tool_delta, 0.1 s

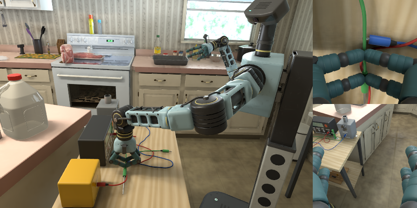R 245 224 1368, -88 36 -32, -33 4 94, 112, tips 19 -66 131, 19 66 131, -19 66 131, -19 -66 131. L -102 553 670, 0 100 0, 100 0 7, 0, tips 19 5 109, 19 -7 109, -19 -7 107, -19 8 107. Base. Camera 567, 1 39 92, 100 -4 0

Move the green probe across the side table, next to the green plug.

R500500500 L528507489500500500500t500493495i500510493m500506496r500494496 B500500500
